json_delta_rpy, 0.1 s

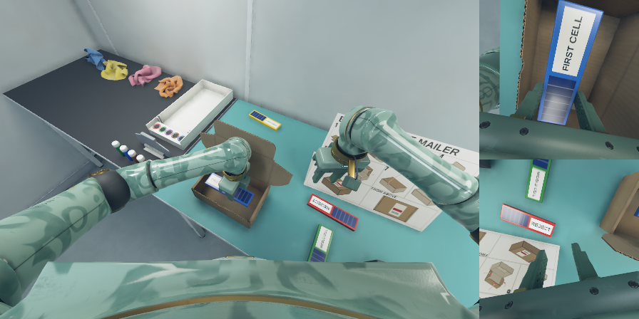R 351 -247 209, 2 0 -100, -1 100 0, 40. L 365 15 96, -1 0 -100, 87 -50 -1, 51. Base. Head 0 55. Camera 98 0 667, 57 0 -82, 0 -100 0

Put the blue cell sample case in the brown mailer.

{"left": {"position": {"x": 0.2, "y": 0.1, "z": -17.1}, "grip": 0.37}}
